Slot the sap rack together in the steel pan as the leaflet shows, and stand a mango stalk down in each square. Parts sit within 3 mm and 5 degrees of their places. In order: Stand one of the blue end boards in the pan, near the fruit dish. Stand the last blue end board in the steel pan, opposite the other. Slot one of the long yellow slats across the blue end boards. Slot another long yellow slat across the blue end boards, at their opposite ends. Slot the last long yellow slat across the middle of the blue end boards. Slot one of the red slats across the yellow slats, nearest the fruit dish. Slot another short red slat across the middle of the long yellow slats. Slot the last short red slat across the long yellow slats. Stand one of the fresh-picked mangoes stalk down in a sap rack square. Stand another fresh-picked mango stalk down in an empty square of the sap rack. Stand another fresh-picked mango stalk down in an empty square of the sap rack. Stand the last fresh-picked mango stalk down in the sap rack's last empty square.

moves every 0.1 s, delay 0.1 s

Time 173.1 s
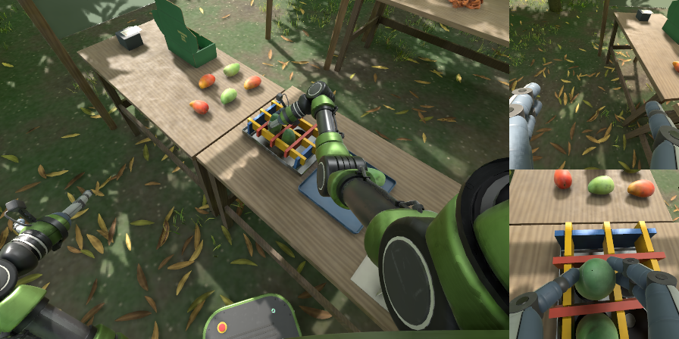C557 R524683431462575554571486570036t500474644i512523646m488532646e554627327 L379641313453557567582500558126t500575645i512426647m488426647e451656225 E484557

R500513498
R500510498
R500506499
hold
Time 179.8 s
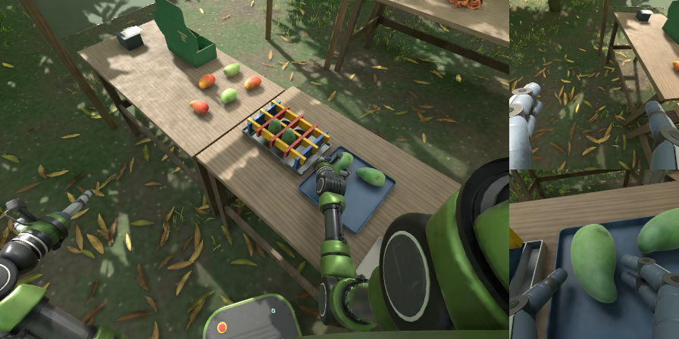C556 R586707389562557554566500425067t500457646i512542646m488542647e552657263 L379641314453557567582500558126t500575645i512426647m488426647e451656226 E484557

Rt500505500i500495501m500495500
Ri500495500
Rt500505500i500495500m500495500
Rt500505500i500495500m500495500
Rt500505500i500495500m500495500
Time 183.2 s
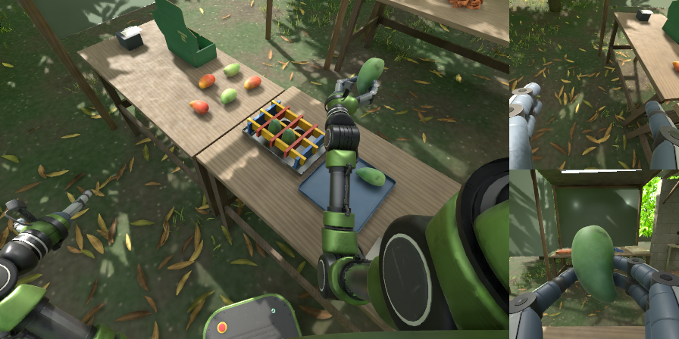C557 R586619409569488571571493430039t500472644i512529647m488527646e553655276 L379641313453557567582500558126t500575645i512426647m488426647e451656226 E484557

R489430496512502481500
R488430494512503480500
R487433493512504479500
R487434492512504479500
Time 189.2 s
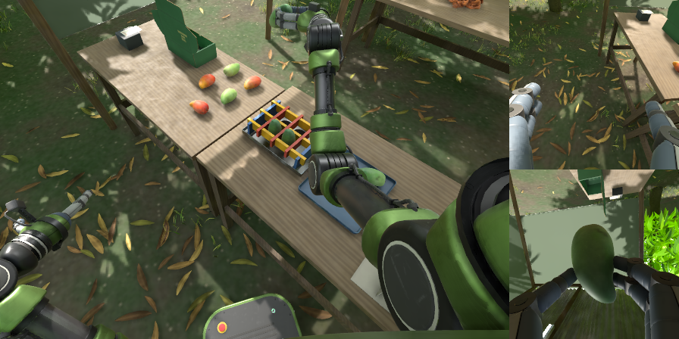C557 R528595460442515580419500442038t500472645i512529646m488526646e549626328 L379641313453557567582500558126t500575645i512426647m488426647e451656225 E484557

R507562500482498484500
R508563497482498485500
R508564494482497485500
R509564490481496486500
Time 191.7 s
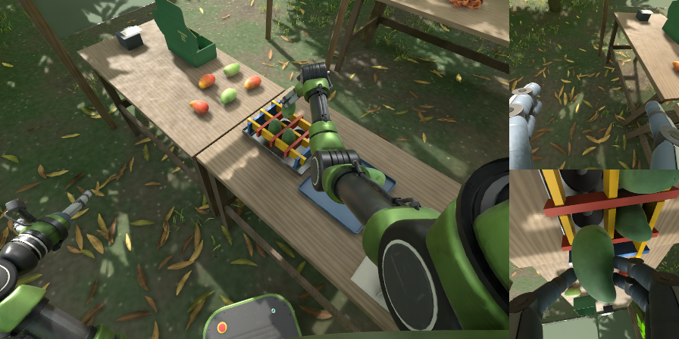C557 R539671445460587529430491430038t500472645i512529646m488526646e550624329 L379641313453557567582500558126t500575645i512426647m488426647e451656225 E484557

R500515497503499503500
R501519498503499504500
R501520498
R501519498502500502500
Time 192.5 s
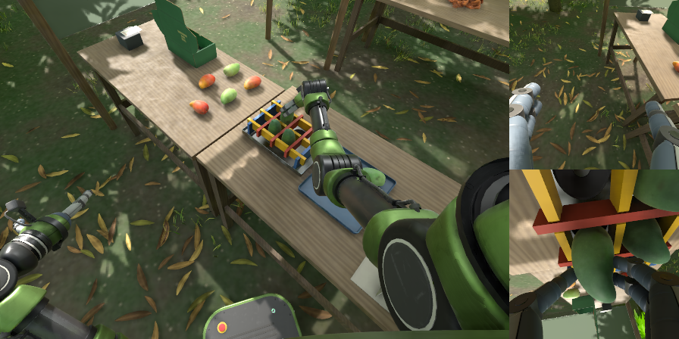C557 R539683445456584533431491429038t500472645i512529646m488526646e551626328 L379641313453557567582500558126t500575645i512426647m488426647e451656225 E484557

R500514499
R500512499
R500510498
R500508498t500524492i500477492
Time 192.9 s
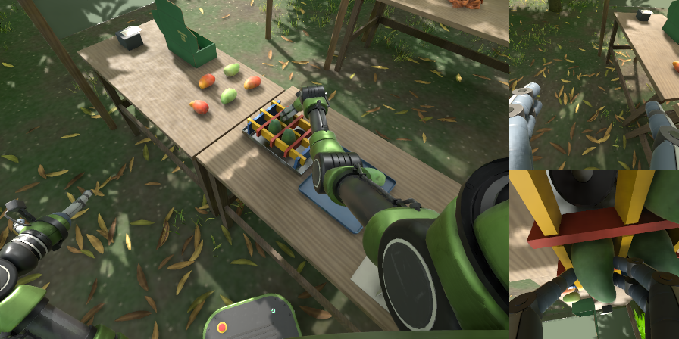C557 R539688445456584532431491429038t500472645i512529646m488526646e551625328 L379641313453557567582500558126t500575645i512426647m488426647e451656225 E484557

hold
hold
hold
hold
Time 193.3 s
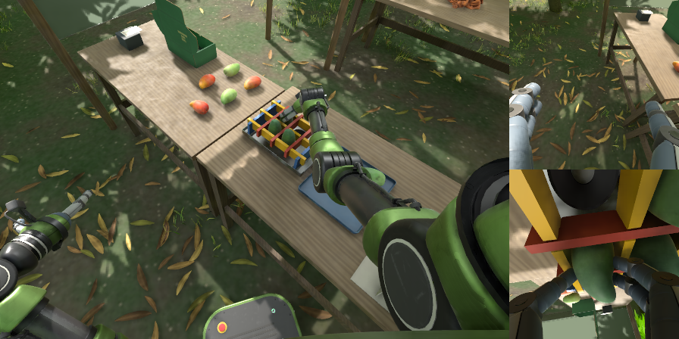C557 R539690445456583533431492429038t500472645i512529646m488526646e551625329 L379641313453557567582500558126t500575645i512426647m488426647e451656225 E484557

R500503499t500519495i500483495m500484495
Rt500506499i500494499m500495499
Rt500499500i500501500m500501500
Rt500497500i500501500m500502500
Rt500496500i500502500m500502500
R500502498t500495501i500503500m500503500
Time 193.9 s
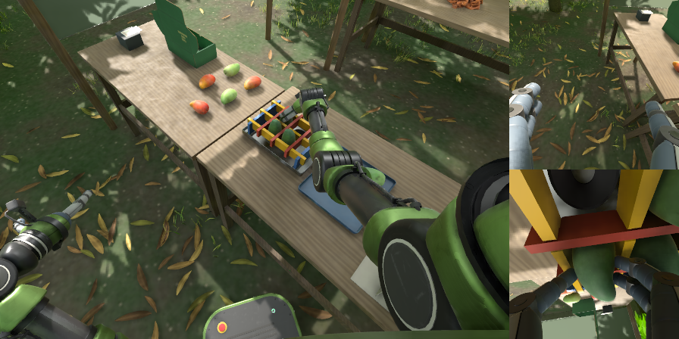C556 R539690446456583533430492429041t500471644i512532647m488528647e551625330 L379641313453557567582500558126t500575645i512426647m488426647e451656226 E484557

R500501498t500488501i500508500m500510500
R500500498t500486501i500509500m500509500
R500495498t500485501i500509500
R500489497t500489501i500509500
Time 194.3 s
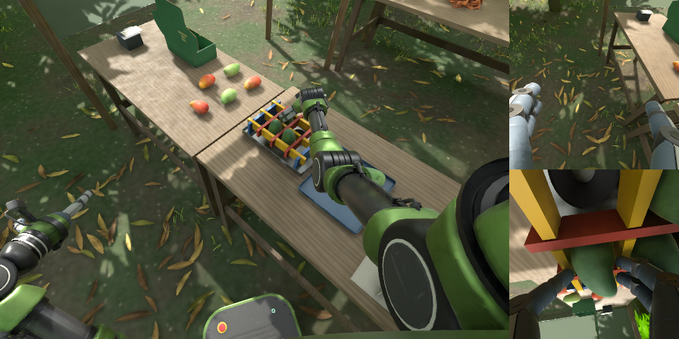C557 R539690446456583533430492429051t500466645i512534647m488535647e551625329 L379641313453557567582500558126t500575645i512426647m488426647e451656226 E484557

R500481498t500498501i500508500m500501500
R500474498t500504500i500499500
R502473497499499499500i500496500
R505476495497499496500t500504500
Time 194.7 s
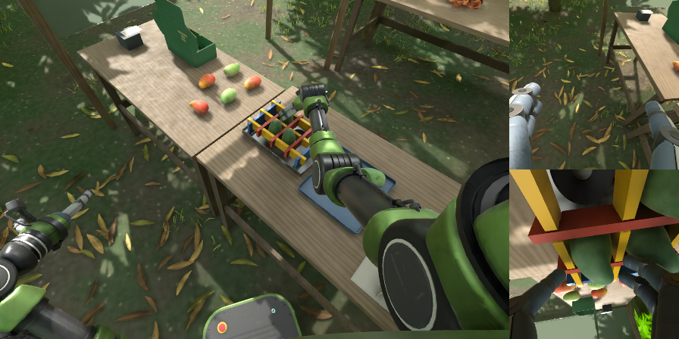C557 R539685445456584533430491429067t500456646i512543647m488539647e551626328 L379641313453557567582500558126t500575645i512426647m488426647e451656225 E484557

R511483490494498492500t500502500
R517489485491497487500
R524496479488496483500
R529500474487496481500
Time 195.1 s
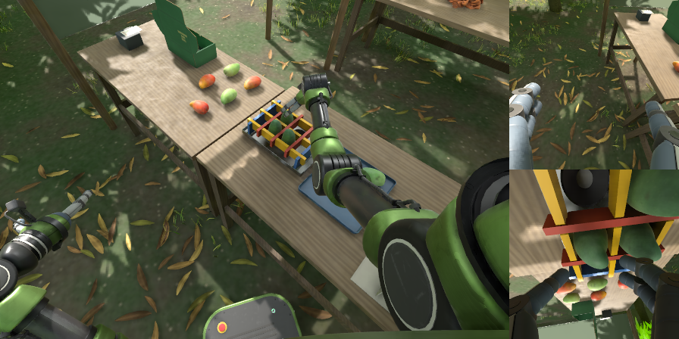C557 R542679442462588527431492428062t500460646i512539647m488539647e551626328 L379641313453557567582500558126t500575645i512426647m488426647e451656225 E484557

R534502470487496481500
R537504467487496481500
R541504465486496480500
R544505463486496480500
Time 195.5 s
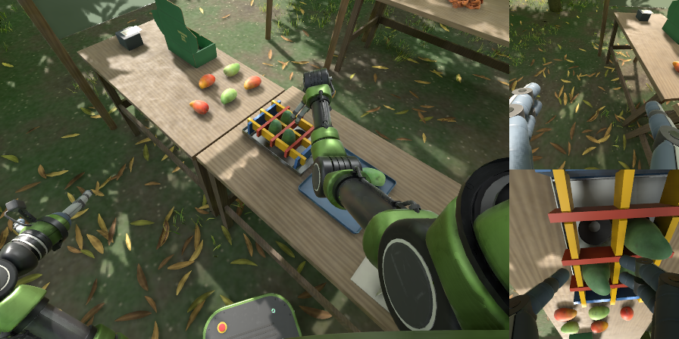C557 R553680433481597512433496425062t500460646i512539647m488539647e551628326 L379641313453557567582500558126t500575645i512426647m488426647e451656225 E484557

R546505460486496480500
R548506458487496480500
R549505458487496480500
R550505458486496480500
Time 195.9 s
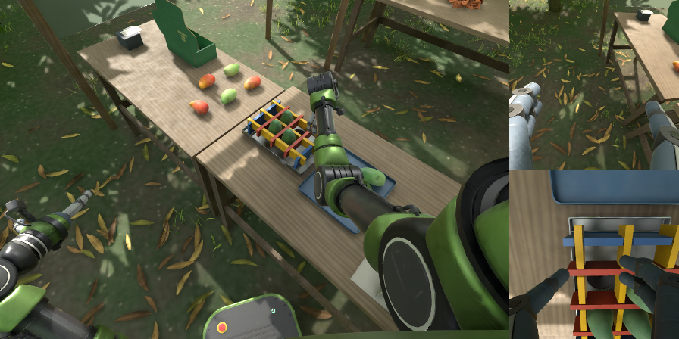C557 R568682420503600496436499423062t500460646i512539647m488539647e553632322 L379641313453557567582500558126t500575645i512426647m488426647e451656225 E484557

R550505458486496480500
R549505459486496480500
R546505460487496480500
R544504462487496480500
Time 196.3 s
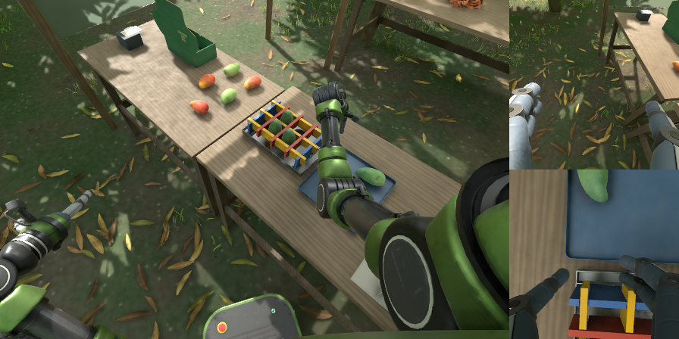C557 R585684406526595481440501420062t500460646i512539647m488539647e555637316 L379641313453557567582500558126t500575645i512426647m488426647e451656225 E484557

R542504464487496480500
R540504466487496480500
R537505468487496480500
R535505470487496480500
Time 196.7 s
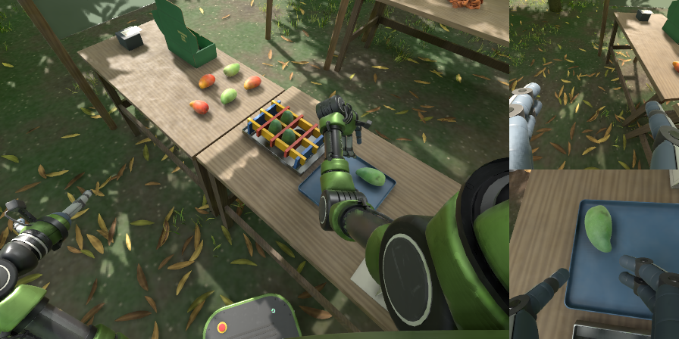C557 R600685394547583469444501417062t500460646i512539647m488539647e556641310 L379641313453557567582500558126t500575645i512426647m488426647e451656225 E484557

R531506473487496481500
R526506477489496483500
R518508483491497487500
R512507489494498491500
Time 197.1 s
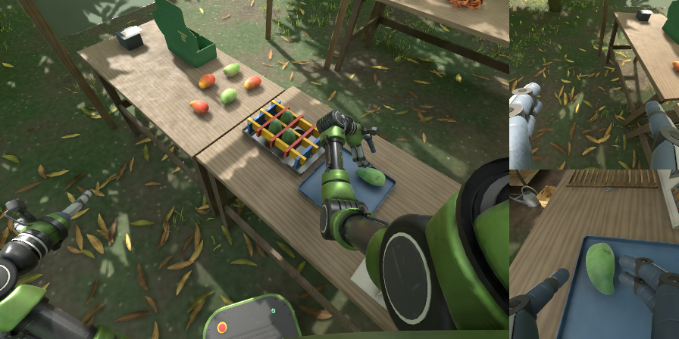C557 R610686385563567462448501415062t500460646i512539647m488539647e556644305 L379641313453557567582500558126t500575645i512426647m488426647e451656225 E484557

R506505494497499495500
hold
hold
hold
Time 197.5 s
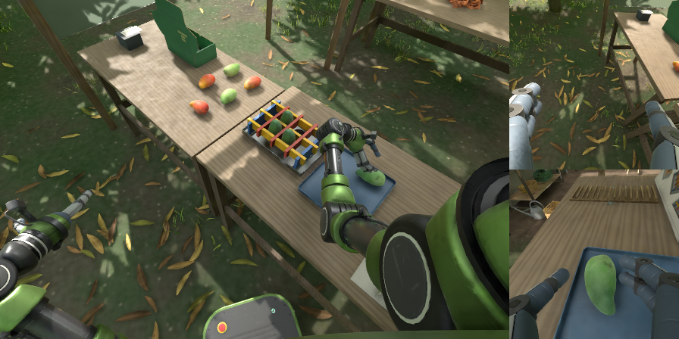C557 R614689382571558459450500414062t500460646i512539647m488539647e556645304 L379641313453557567582500558126t500575645i512426647m488426647e451656225 E484557

R498504499500501500500t500497500i500502500m500503500
R496509498500503499500
R494517498500504499500
R493522498500505500500
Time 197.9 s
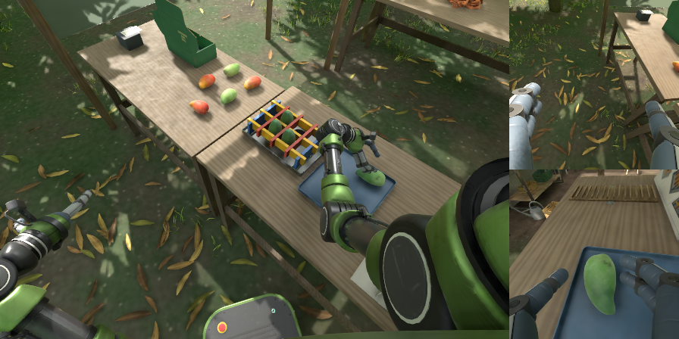C557 R614690382570557458449500414065t500458646i512540647m488541647e556644305 L379641313453557567582500558126t500575645i512426647m488426647e451656226 E484557

R495524499i500501500
R497525499
R499525499
R500525499
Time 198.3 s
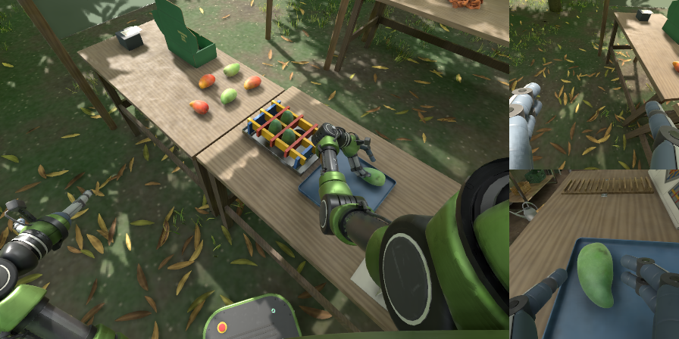C557 R612698381569557455445500416067t500457646i512541647m488541647e556642309 L379641313453557567582500558126t500575645i512426647m488426647e451656225 E484557

R500522499
R500517499
R500510498
hold
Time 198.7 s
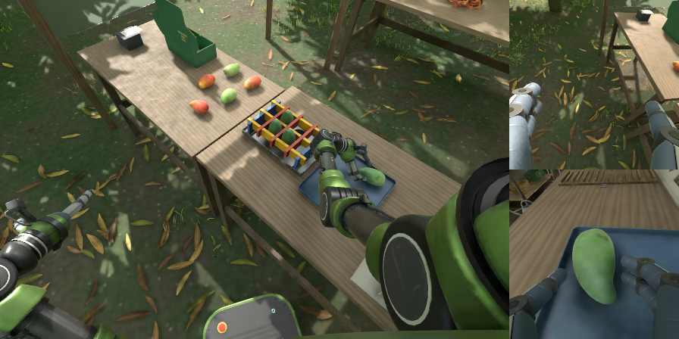C557 R612705381569557455445500417067t500457646i512541647m488541647e556639313 L379641313453557567582500558126t500575645i512426647m488426647e451656225 E484557

R500501499
hold
hold
hold
Rt500505500i500495500m500495500
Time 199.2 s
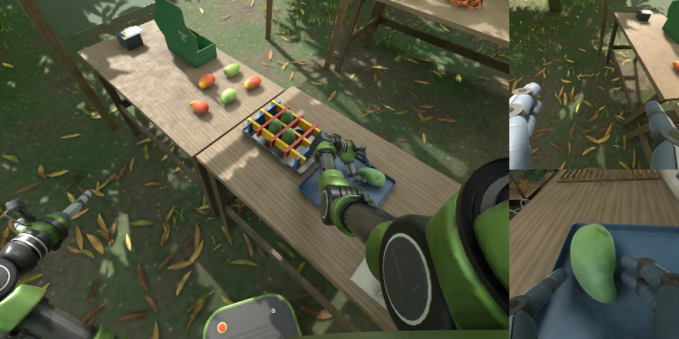C557 R612707381568557455445500416067t500457646i512541647m488541647e557639313 L379641313453557567582500558126t500575645i512426647m488426647e451656225 E484557

hold
Rt500505500i500495500m500495500
Rt500505500i500495500m500495500
Rt500505500i500495500m500495500
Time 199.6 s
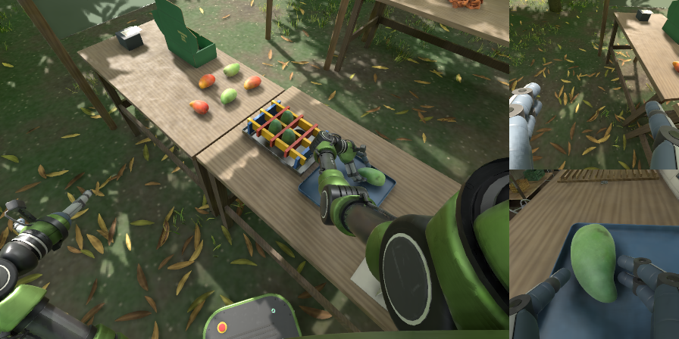C557 R612707381568557455445500416058t500462646i512537647m488537647e557639313 L379641313453557567582500558126t500575645i512426647m488426647e451656225 E484557

Rt500505500i500495500m500495500
Rt500505500i500495500m500495500
Rt500505500i500495500m500495500
Rt500501500i500499500m500495500
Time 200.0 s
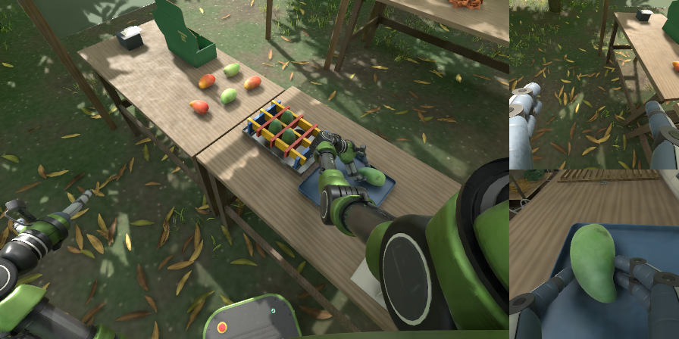C557 R612707381568557455445500416047t500468646i512532647m488531647e557639313 L379641313453557567582500558126t500575645i512426647m488426647e451656225 E484557

Rm500495500
Rt500505499i500496499m500497499
Rt500517495i500488497m500491497
Rt500526491i500481495m500483495
Rt500528490i500478494m500480494
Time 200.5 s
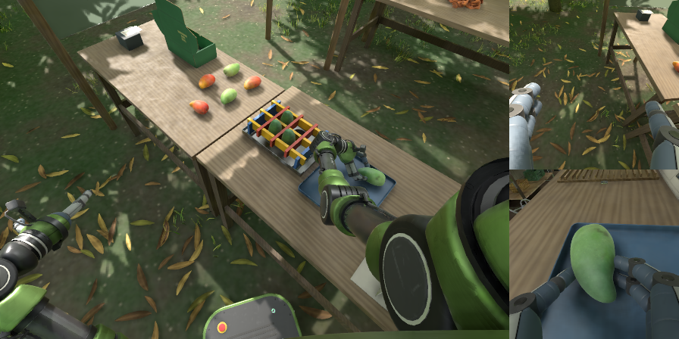C557 R612707381568557455445500416042t500470645i512531646m488528646e557639313 L379641313453557567582500558126t500575645i512426647m488426647e451656225 E484557

R500498499t500526491m500480494
R500497499502501502500i500477494m500479494
R501495499504501506500t500524492
R502492499506502511500
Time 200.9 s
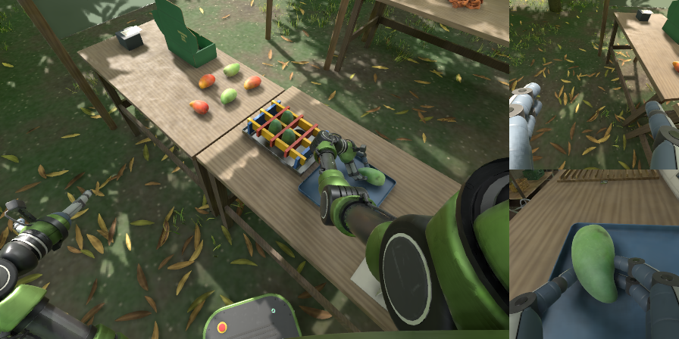C557 R612707381568559455445500417039t500473644i512530646m488527646e557639313 L379641313453557567582500558126t500575645i512426647m488426647e451656225 E484557

R503489498508502515500
R503488498510502517500
R504487497512502519500
R505486497513502519500
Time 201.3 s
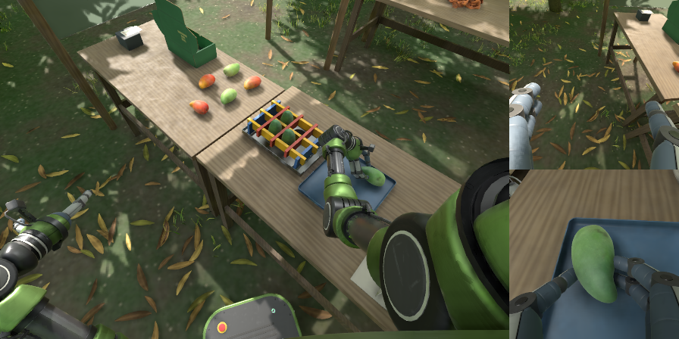C557 R613705381558571459443499418038t500472644i512530646m488527646e558643307 L379641313453557567582500558126t500575645i512426647m488426647e451656225 E484557

R505485497513503520500
R505484497512503520500
R501480500512503520500
R496476503512503519500
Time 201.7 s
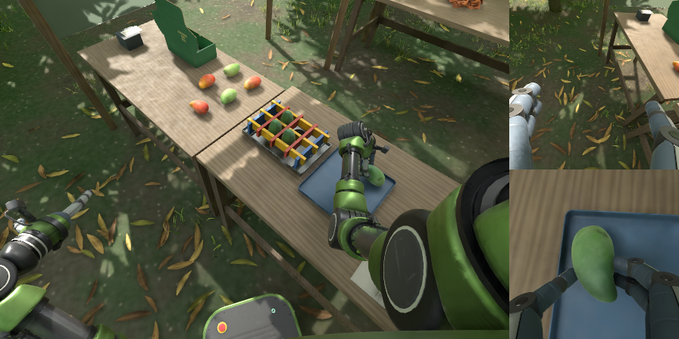C557 R614700381536589471441497420038t500472644i512530647m488527646e561647300 L379641313453557567582500558126t500575645i512426647m488426647e451656225 E484557

R486469511513503519500
R474464518512504518500
R463461525512504517500
R456461529510504515500
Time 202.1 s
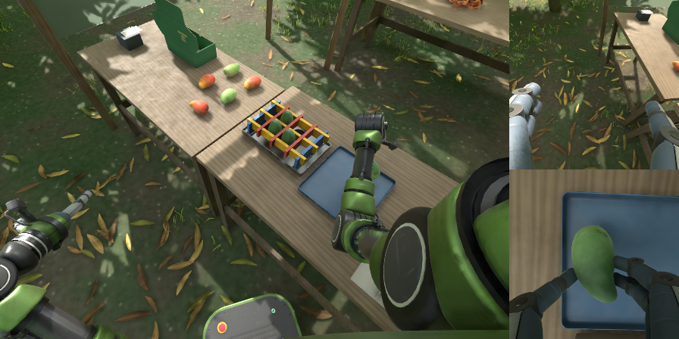C557 R610692384517597482439496421038t500472644i512530647m488527646e563647298 L379641313453557567582500558126t500575645i512426647m488426647e451656225 E484557

R453463532510503514500
R452466533509503513500
R452468534508503512500
R452469533508503511500
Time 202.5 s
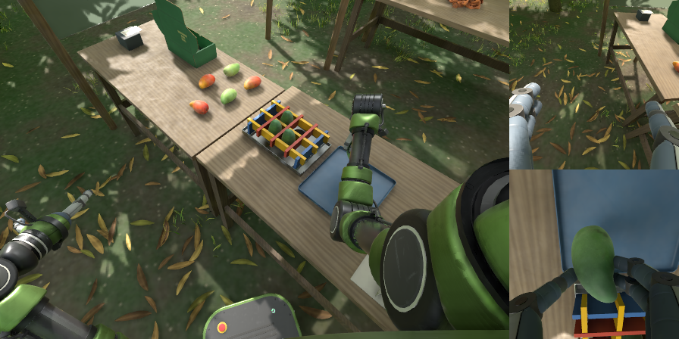C557 R593679397498600495436495423038t500472644i512530647m488527646e563644304 L379641313453557567582500558126t500575645i512426647m488426647e451656225 E484557

R451470535508503511500
R451472535509504511500
R450475536509504512500
R450477537510504512500
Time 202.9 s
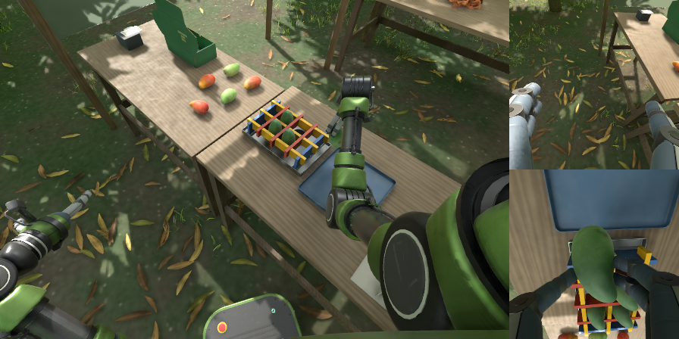C557 R576670409486599504434494425038t500472644i512530647m488527646e560640311 L379641313453557567582500558126t500575645i512426647m488426647e451656225 E484557

R451480539510504513500
R452484540511504514500
R457493539512504515500
R466507534513504515500
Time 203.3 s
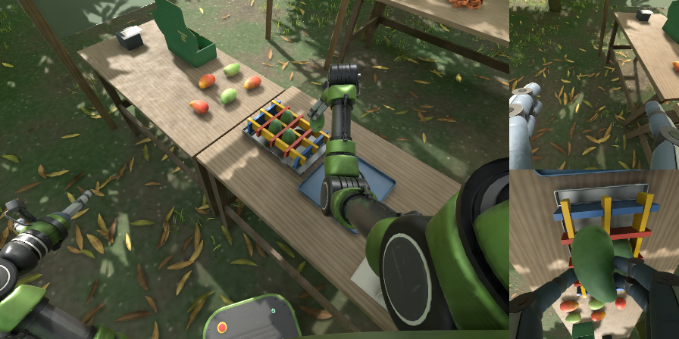C557 R560664423472594517432492428038t500472644i512530647m488527646e557636317 L379641313453557567582500558126t500575645i512426647m488426647e451656225 E484557

R478516525511503512500
R490520513508502508500
R497515505
R501509500502501502500
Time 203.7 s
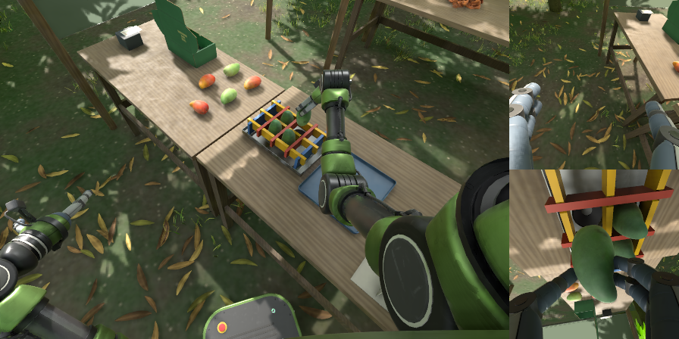C557 R552669431461588528430492429038t500472644i512530647m488527646e556635318 L379641313453557567582500558126t500575645i512426647m488426647e451656225 E484557

hold
hold
hold
R500505498500500501500
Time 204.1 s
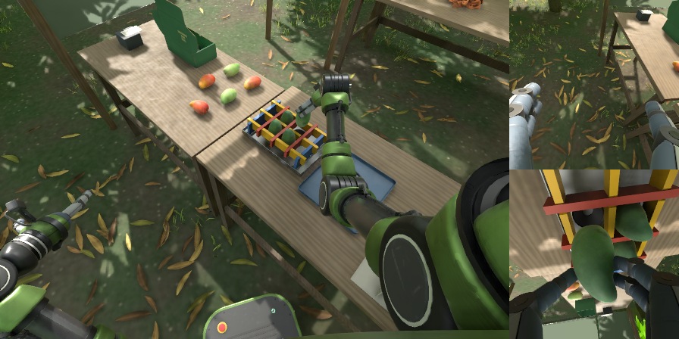C557 R552671432460587529430492429038t500472644i512530647m488527646e556635318 L379641313453557567582500558126t500575645i512426647m488426647e451656225 E484557

R500511498501500502500
R501519497501499504500
R501522497502499505500
R501523497
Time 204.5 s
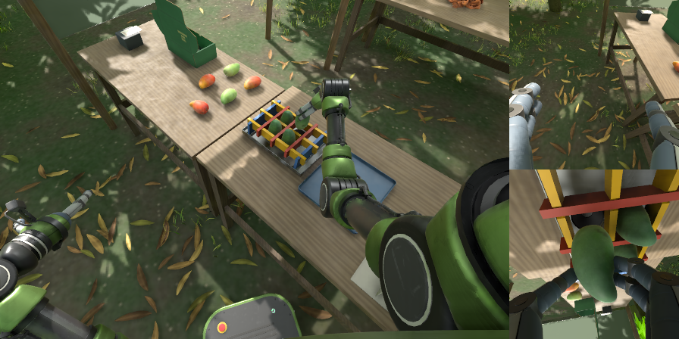C557 R552675432457585530431490429038t500472644i512530647m488527646e556636317 L379641313453557567582500558126t500575645i512426647m488426647e451656225 E484557

R500523498
R500521499
R500520499
R500519499
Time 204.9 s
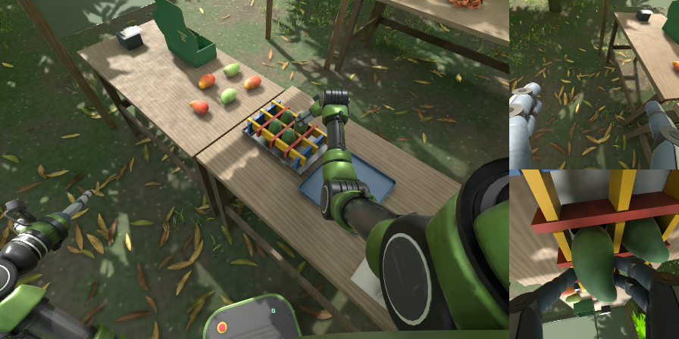C557 R552682431455584530431489428038t500472644i512530647m488527646e557637316 L379641313453557567582500558126t500575645i512426647m488426647e451656225 E484557

R500517498
R500515498
R500512498
hold
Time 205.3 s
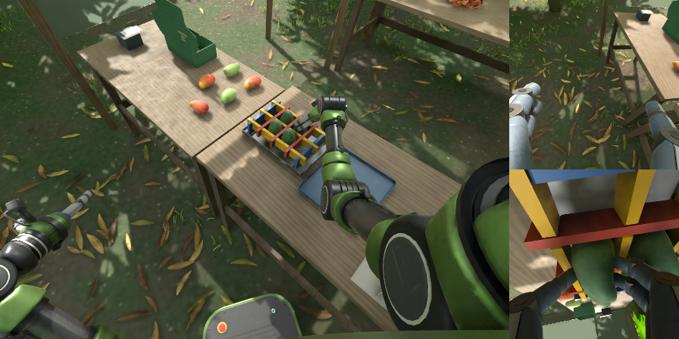C557 R552689431455584530431489428038t500472644i512530647m488527646e557637315 L379641313453557567582500558126t500575645i512426647m488426647e451656225 E484557

hold
Rt500523492i500477492m500479493
hold
hold
R501502500t500512497i500488497m500489497
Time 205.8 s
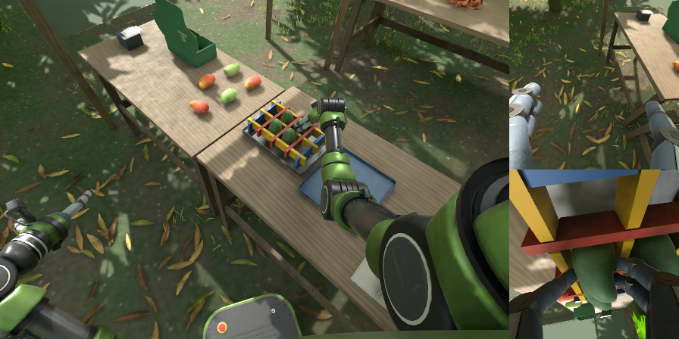C557 R552690432455584531431489428038t500473644i512530646m488527646e557637316 L379641313453557567582500558126t500575645i512426647m488426647e451656226 E484557

Rt500501500i500500501m500500501
Rt500498500i500501500m500501500
Rt500497500i500502500m500502500
Rt500495500i500503499m500502499
